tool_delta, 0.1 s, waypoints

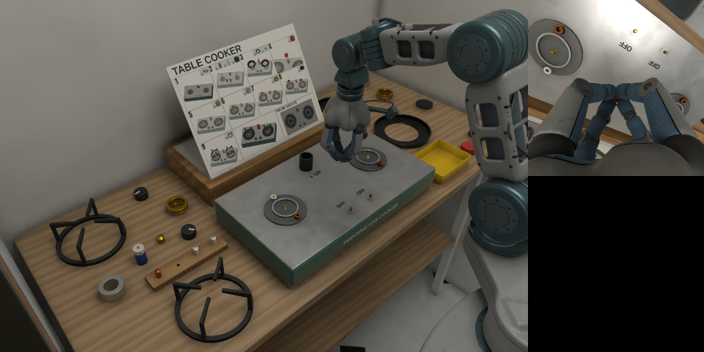R 178 664 881, 0 100 0, -91 0 -42, 6, tips 0 -11 156, 12 0 157, 0 14 157, -12 0 157. Base. Camera 832, -1 64 77, 100 2 0

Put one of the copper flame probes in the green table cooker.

R495435500500500500494t500520487i468500477m500469478r532500477
